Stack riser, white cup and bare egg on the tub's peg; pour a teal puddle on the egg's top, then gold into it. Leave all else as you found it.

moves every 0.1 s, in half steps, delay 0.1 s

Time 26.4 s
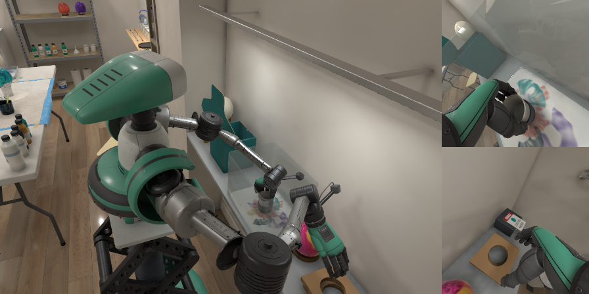C534 R585690387517597515548505413086t515496625i521598626m504597625r487598622l472596606e521623332 L553719479502600495513495401060t515490624i521417625m504415625r488419621l472418610e489647505

L500472503500502500500t500514500i500486500m500487500r500486500l500487497
L500444506500506500500m500491500r500488500
L500416514500512500500m500496500l500493497
L500400525500518500500
L500396537499526501500e487438558
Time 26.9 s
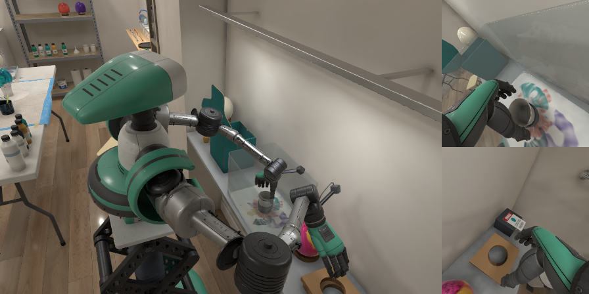C534 R585691387517597515548505413086t515496625i521598626m504597625r487598622l472596606e521623332 L552707481502600495508495400088t515505624i521402625m504402625r488401621l472403606e488640512

L501402541500534503500
L503410531500538503500
L506418511499538501500
L510420479497538503500
L514420452497538503500
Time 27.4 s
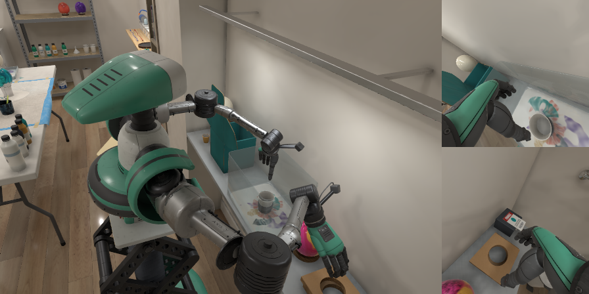C534 R585690387517597515548505413086t515496625i521598626m504597625r487598622l472596606e521623332 L553685488499600494478494403089t515505624i521402625m504402625r488401621l472402605e484627522

L516416436496540504500e513452476
L517412435494538503500
L516410439494538503500
L513418445496536501500
L510428462499528501500
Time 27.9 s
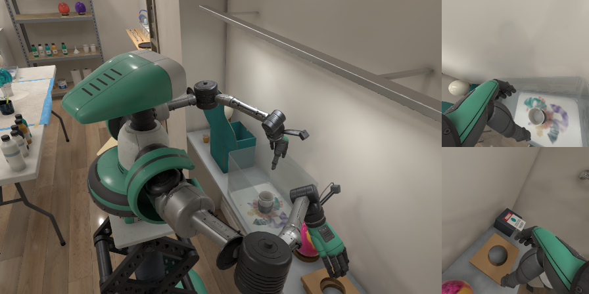C534 R585691387517597515548505413086t515496625i521598626m504597625r487598622l472596606e521623332 L557663472493599492448490415089t515505624i521402625m504402625r488401621l472402605e487617516

L506444475499518501500e501462484
L503468489
L501488496
hold
hold
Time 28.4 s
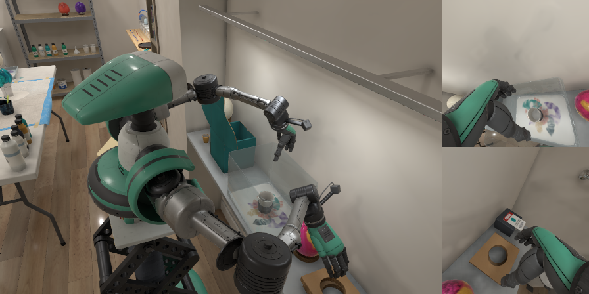C534 R585690387517597515548505413086t515496625i521598626m504597625r487598622l472596606e521624332 L558654468492599492439489422089t515505624i521402625m504402625r488401621l472402605e487612514

hold
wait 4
B498502501
L500500500 B491509503
B482519505
B473528508
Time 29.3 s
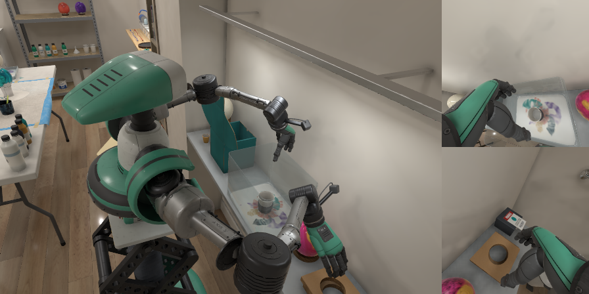C534 R582692389516597515549505413086t515496625i521598626m504597625r487598622l472596606e518624334 L555655470491599493439489421089t515505624i521402625m504402625r488401621l472402605e482612516

B468534510
B465536511
B467535510
B472529509
B480521507
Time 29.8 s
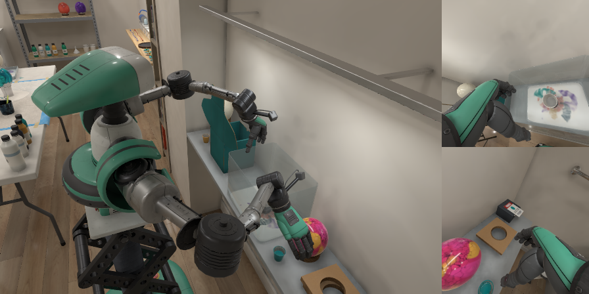C534 R560690403517597515552504415086t515496625i521598626m504597625r487598622l472596606e499624345 L529654483492599492442489419089t515505624i521402625m504402625r488401621l472402605e458612525

B490511504
hold
hold
hold
hold
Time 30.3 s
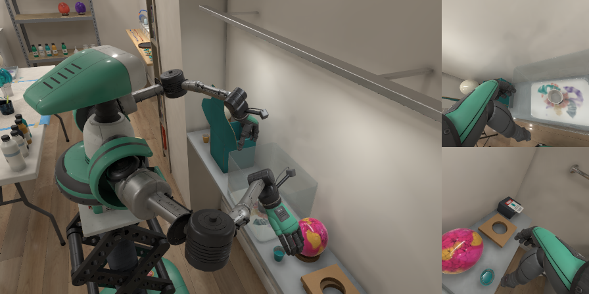C534 R558691405516597515553505415086t515496625i521598626m504597625r487598622l472596606e497624347 L527654484492599492443489419089t515505624i521402625m504402625r488401621l472402605e454612527

hold
hold
hold
hold
hold
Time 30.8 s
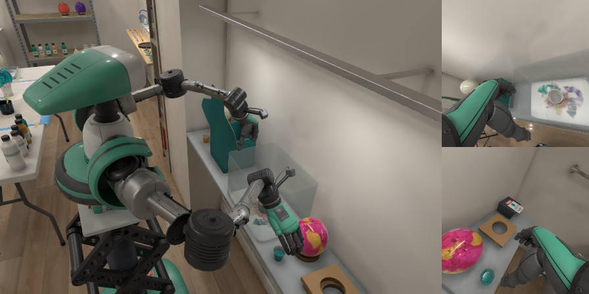C534 R557690405517597515553505415086t515496625i521598626m504597625r487598622l472596606e496624347 L526654484492599492443489419089t515505624i521402625m504402625r488401621l472402605e453612527

hold
L484496527t500503500i500496500m500496500r500496500l500497498
L469494555500498500500t500507499i500492499m500492500r500494500l500494497
L446486578499496499500r500494500e446482575
L426478582497496500500r500496500e429472585
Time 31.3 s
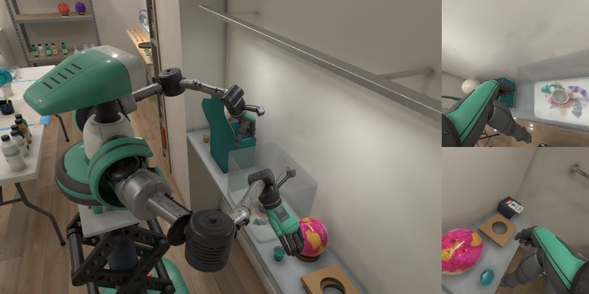C534 R557691405516597516553505415086t515496625i521598626m504597625r487598622l472596606e496624347 L521653493492599492444489418096t515511623i521396625m504395626r488396622l472398603e448611536

L412470582496496498500e416478586
L408468577494496500500r500499500e410474576
L407468576494494500500e397472571
L409466579494492500500e396486564
L412468582493492498500e392504559
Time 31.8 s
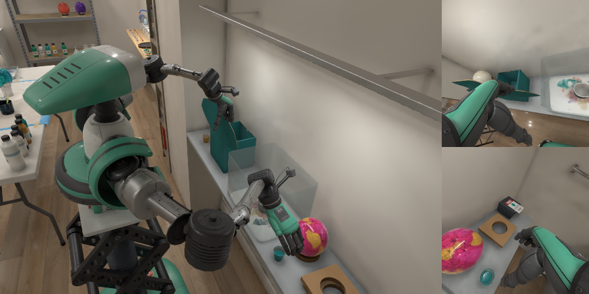C534 R557691405516597516553505415086t515496625i521598626m504597625r487598622l472596606e496624347 L499646513495599487447486416096t516512623i521396625m504394625r487393621l472396603e424605555

L416468586490490498500e388512552
L419472592489488497500e383516543
L425472597490486495500
L434474603489484494500
L443480607488484495500
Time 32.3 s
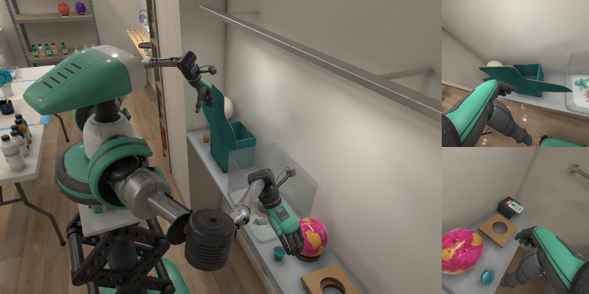C534 R557690405517597516553505415086t515496625i521598626m504597625r487598622l472596606e496623347 L481638536502597478456481412096t515512623i521396625m504394625r487393621l472396603e396610565

L453484615489484497500
L463486617489484499500
L475490619490484501500
L486494620491484502500
L501500620494486503500e501496499
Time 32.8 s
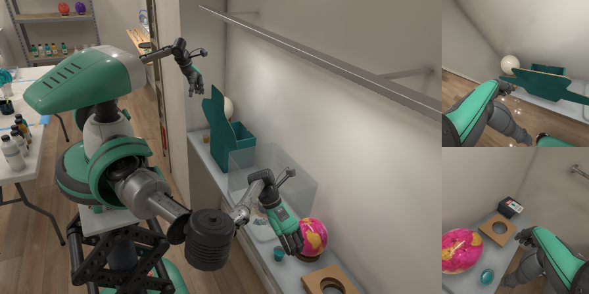C534 R557690405517597516553505415086t515496625i521598626m504597625r487598622l472596606e496623347 L473635565506595468468472410096t515512623i521396625m504394625r487393621l472396603e382616566

L513506620497488505500
L525512615501490504500
L534518609505490506500
L543526604511490503500
L550532600515492502500
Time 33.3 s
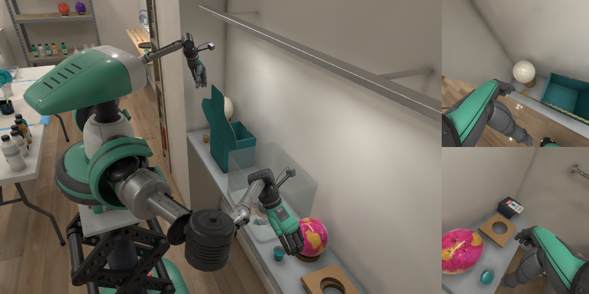C534 R557690405517597515553505415086t515496625i521598626m504597625r487598622l472596606e496624347 L479638593505595469477471407096t515512623i521396625m504394625r487393621l472396603e391614566

L559538595518492502500
L563542591521492500500
L566550586524492500500
L567558580526494499500
L567564572526494499500
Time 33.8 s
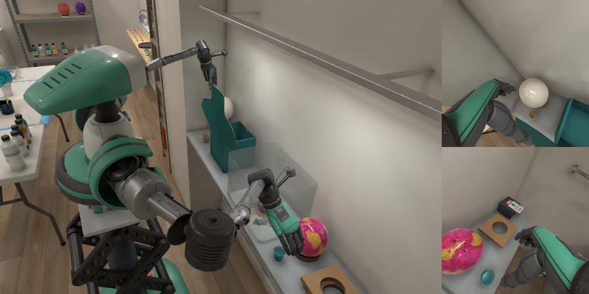C534 R557690405517597515553505415086t515496625i521598626m504597625r487598622l472596606e496624347 L494650617506599485483486402096t515512623i521396625m504394625r487393621l472396603e410616563

L560568561524494497500
L544566543519494497500
L527556524513496496500
L514532509
L507512502
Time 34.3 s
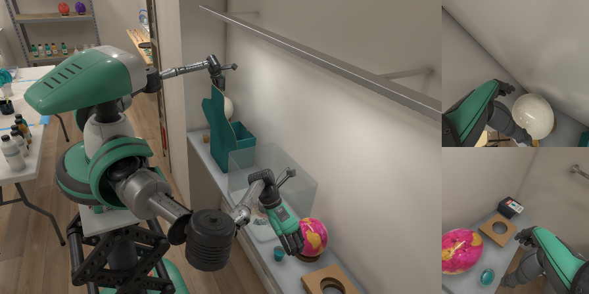C534 R557691405516597515553505415086t515496625i521598626m504597625r487598622l472596606e496624347 L503664627508600498487499401096t515512623i521396625m504394625r487393621l472396603e421622560

L503500497501498499500
hold
hold
hold
Lt500501500i500497499
Lt500507498i500490496m500495498r500498499l500499499
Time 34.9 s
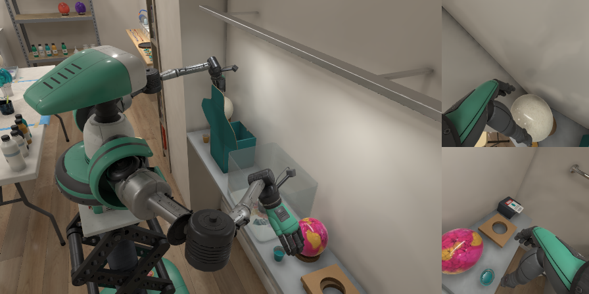C534 R557690405517597515553505415086t515496625i521598626m504597625r487598622l472596606e496624347 L503664627509600499488500401096t515512623i521396625m504394625r487393621l472396603e421622560

Lt500515492i500483490m500487492r500491495l499495497
Lt502520487i500480486m500482488r500483490l499489492
Lt499517486i500484486m500482486r500482487l497481484
Lt498510492m500487490r500489491l499485487
Lt499504495r500493493
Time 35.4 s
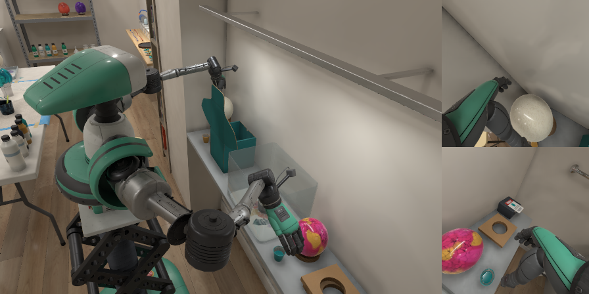C534 R557690405517597515553505415086t515496625i521598626m504597625r487598622l472596606e496624347 L503664627509600499488500401096t516534610i521373609m504374612r487376610l470383592e421622560

Lt500501498r500495496l499495494
Lr500496497
L501514499t500501499
L504540496l500499499
L506564495
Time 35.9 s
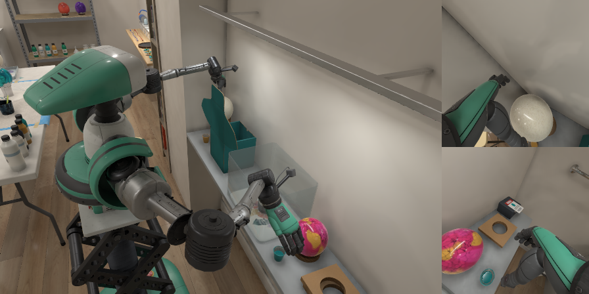C534 R557690405517597516553505415086t515496625i521598626m504597625r487598622l472596606e496624347 L504666627509600499488500401096t515536606i521371607m504369608r487369605l469375584e422623560

L506572495e499522499
L503568497
L500556497
L499540499
hold
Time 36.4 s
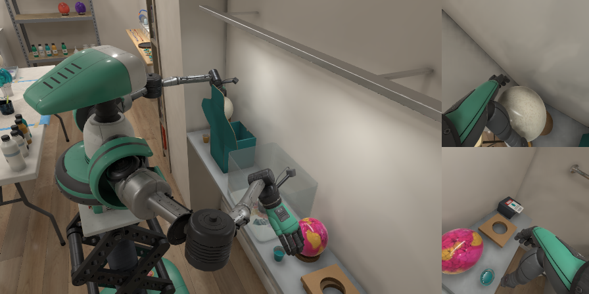C534 R557690405517597515553505415086t515496625i521598626m504597625r487598622l472596606e496624347 L505682626509600499488500401096t515536606i521371607m504369608r487369605l469375583e422629559

L500504500
hold
hold
L500498503t500495505i500505505m500507505r500506505l502505506
L498500504t500489509i500511509m500512509r500511509l502510510
L500500506t500488509i500511510m500513510r500512510l502511511
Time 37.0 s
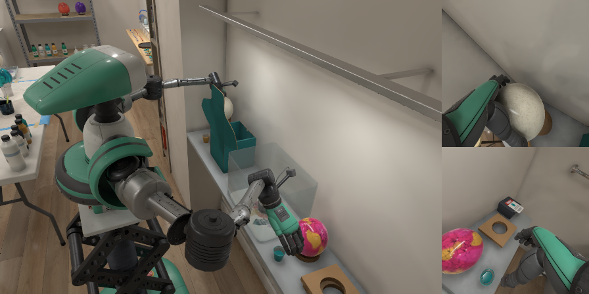C534 R557690405517597515553505415086t515496625i521598626m504597625r487598622l472596606e496623347 L505684626509600499488500401096t515532611i521375611m504375613r487375609l471380589e423629559

L500500506t500491507i500512509m500512509r500512509l501510509
Lt500501501i500513509m500512508r500512508l501509507
L501500504t500508493i500515507m500506503r500513506l500510508
L500502503500502500500t500502497i500503501m500500499r500504502l500504503
L500502503t500492503i499501499m500498497
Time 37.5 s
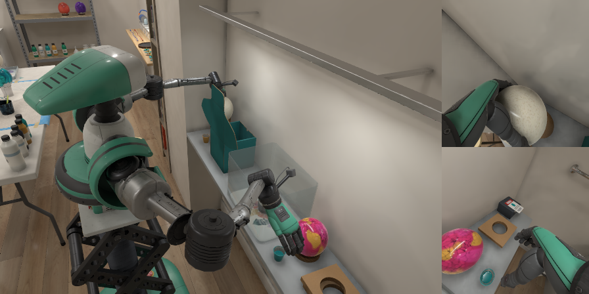C534 R557690405517597515553505415086t515496625i521598626m504597625r487598622l472596606e496623347 L505683627509600499487500401096t515534610i522390622m504388622r487393621l472395601e424629559

Lt500487507i499498498m500499498
Lt500492504m500501500
Li500505503m500504503r500504502l500502502
Lt500499501
Lt500496501i500507503m500504502r500504501l500503502
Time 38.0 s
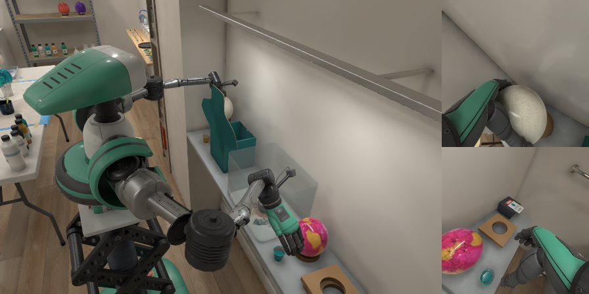C534 R557690405517597515553505415086t515496625i521598626m504597625r487598622l472596606e496623347 L505683627509600499487500401096t516523616i521389622m504389622r487393621l472396602e424629559

L500502500t500493503i500508503m500504502r500503500l500502501
Lt499492503i500508503m500505501r500502500l500501501
Li500509504m500505502r500503501
Lt498491503i500510504r501504501
Lt498490503i499511504
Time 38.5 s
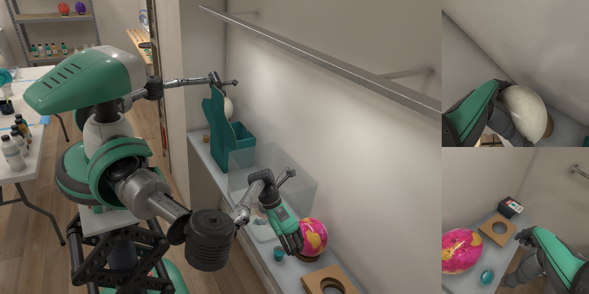C534 R557690405517597516553505415086t515496625i521598626m504597625r487598622l472596606e496623347 L505683627509600499487500401096t516522618i521388622m504390624r487394621l472399604e424629559

Lt498489504i499513504m501505501r501503501
hold
hold
hold
R498504504i500501500 L501504499
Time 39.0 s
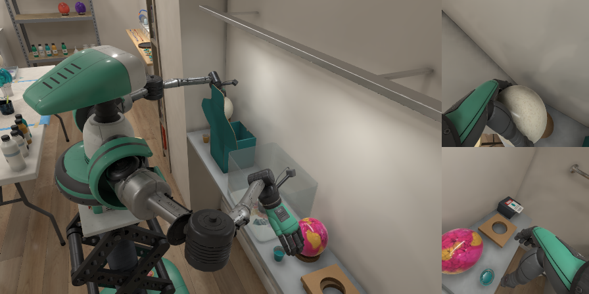C534 R557690405517597516553505415086t515496625i521598626m504597625r487598622l472596606e496624347 L505683627509600499487500401096t516521619i521389622m504389623r487393621l472399604e424629559

R489522515504504499500t500506500i500495500m500494500r500495500l500490503 L501494499
R479542530509506498500t500511500i500489500m500488500r500489500 L501480499
R470554535516512494500t500511500m500488500r500489500 L497452500500502500500
R469552531523516490500t500508500i500491500m500495500r500496500 L490424501497506500500
R469544522529518485500t500503500i500497500m500497500r500496500 L477400502494514500500
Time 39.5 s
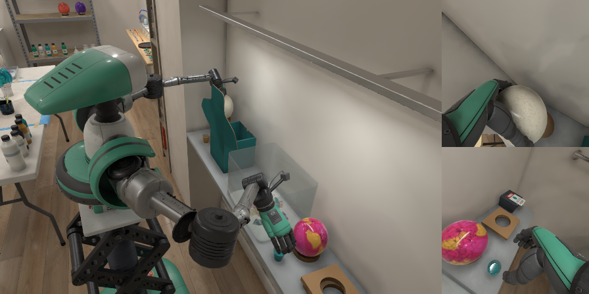C534 R553700412522595523546511412063t515508625i521586626m504585625r487587622l472586609e499626349 L504676628508600498485499401096t516520619i521389622m504389623r487393621l472399604e422626560

R472536517532516482500t500502500i500497500m500498500r500497500 L472390498493522498500t497491502r501505501
R477538510531516480500t500502500i500500499 L474392480492526497500e451456517
R481544506526514482500t500500499 L488404454492528494500
R487552504521510487500t500503500i500499500m500498500 L511426428493522493500
R494550503515506492500t501500500m500499500 L532444410495514491500
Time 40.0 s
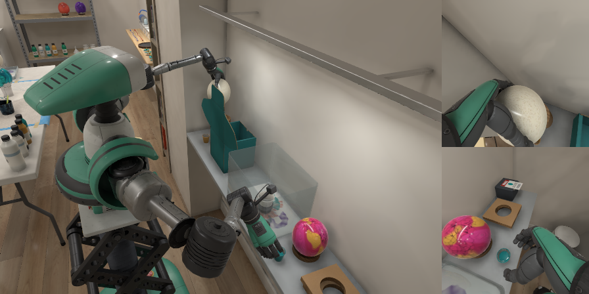C534 R548710416539582541538526411058t515510624i521584625m504583625r488584622l472586609e496630347 L500652620511599490466495406096t516520619i521389622m504389623r488393621l472399604e411617563

R497536500t500500501e508500509 L547462399496508493500
Rt500499500m500501500e505496506 L551470398499504493500
L551474398500502494500
L549480396500502494500
L551482395499504496500
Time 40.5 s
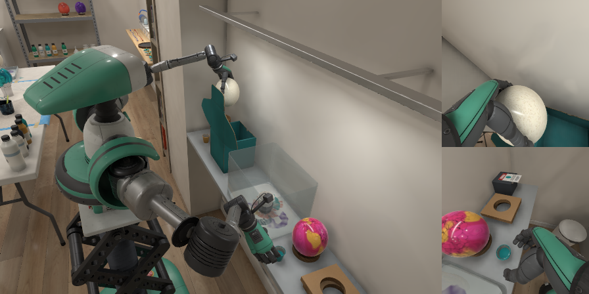C534 R548715416541581543537528412058t515510624i521583626m504583625r488584622l472586609e497630348 L512645594516598489462496408096t516520619i521389622m504389623r488393621l472399604e412615563

L549484396499504496500
L549486396499504496500t497492502i498512504r501506502e530488486
L547488393502504496500e538486482
L544490393502506496500e539486481
L543490392501508499500e544488477
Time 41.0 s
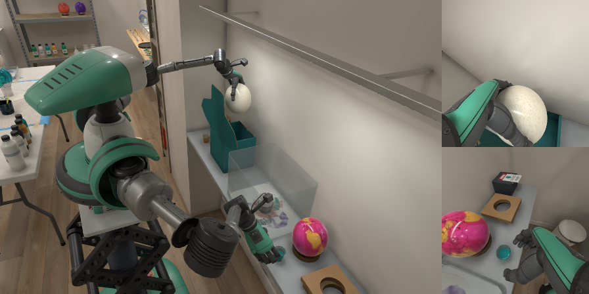C534 R548715416541581543537528412058t515510624i521583626m504583625r488584622l472586609e497630348 L524642568519598489458498409096t516521619i521390622m504389624r488394622l472399604e420613559

L538494393500508500500e542492475
L537498389501510501500e547490471
L534498389503512500500e546490470
L533500387501514501500e546494467
L531506388503514503500e547494463
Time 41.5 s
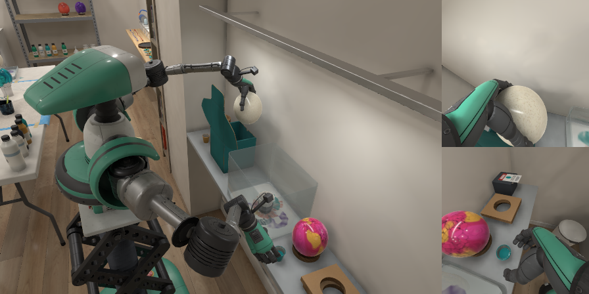C534 R548715416541581543537528411058t515510624i521583626m504583625r488584622l472586609e497630348 L533642540517598489450499413096t516521619i521390622m504389624r487394622l472399604e432611552

L531508388503514503500e550494457
L533512390504516504500e554498452
L531518391503518506500e549498450
L534526394504518504500
L538530396504516504500
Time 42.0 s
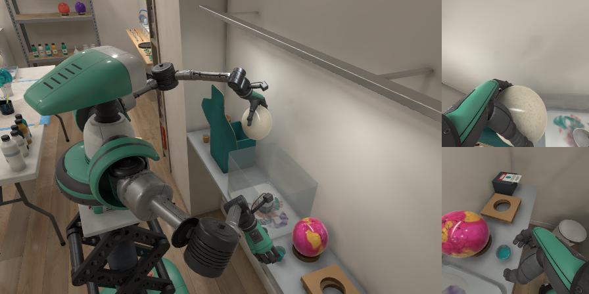C534 R548715416541581543537528412058t515510624i521583626m504583625r488584622l472586609e497630348 L541646513512599490438500421096t516521619i521390622m504390624r487394622l472399604e444610540

L539542400504516504500
L542548406504516504500
L541560417504514504500
L539566430504512504500e536524433
L527560455504510502500
